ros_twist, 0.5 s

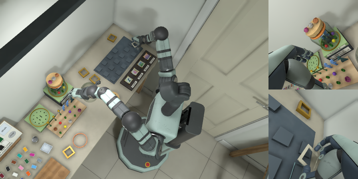R 360 -598 44, -1 0 -100, 80 -60 -1, 26, tips 13 13 91, 13 66 92, 5 38 54, -9 35 49. L 561 37 267, 0 0 -100, -100 0 0, 81, tips 13 10 103, 18 -89 104, 3 -89 105, -11 -90 102. Base. Camera 278 449 1526, -1 -41 -91, -95 -28 14

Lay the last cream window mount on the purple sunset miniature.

right_twist: {linear: {x: -0.069, y: 0.037, z: 0.000}, angular: {x: 0.00, y: 0.00, z: -0.72}}
right_gripper: {position: 0.011}
right_thumb: {thumb_x: 0.000, thumb_y: 0.000, thumb_z: 0.000}
right_index: {index_x: 0.000, index_y: 0.000, index_z: 0.000}
right_middle: {middle_x: 0.000, middle_y: 0.000, middle_z: 0.000}
right_ring: {ring_x: 0.000, ring_y: 0.000, ring_z: 0.000}
left_twist: {linear: {x: 0.000, y: 0.000, z: 0.000}, angular: {x: 0.00, y: 0.00, z: 0.00}}
left_gripper: {position: 0.081}
left_thumb: {thumb_x: 0.000, thumb_y: 0.000, thumb_z: 0.000}
left_index: {index_x: 0.000, index_y: 0.000, index_z: 0.000}
left_middle: {middle_x: 0.000, middle_y: 0.000, middle_z: 0.000}
left_ring: {ring_x: 0.000, ring_y: 0.000, ring_z: 0.000}
cmd_vel: {linear: {x: 0.000, y: 0.000}, angular: {z: 0.000}}
